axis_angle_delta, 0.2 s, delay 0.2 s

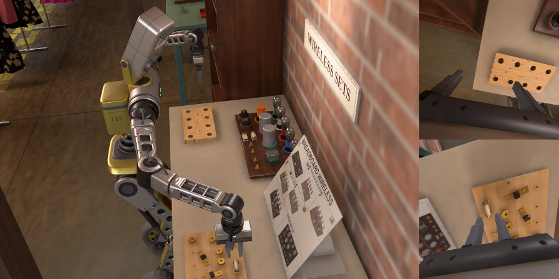R 321 -676 79, 0 1 -100, -100 1 0, 27. L 290 370 192, 0 0 -100, 0 -100 0, 110. Base. Camera 242 -1636 1216, 3 82 -58, 99 -9 -7

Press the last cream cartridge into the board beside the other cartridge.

right position: -0.1 -0.3 -0.9; rotation: -1.00 -0.03 0.02 0.4
left position: 0.0 0.0 0.0
base: 0.0 0.0 0.0
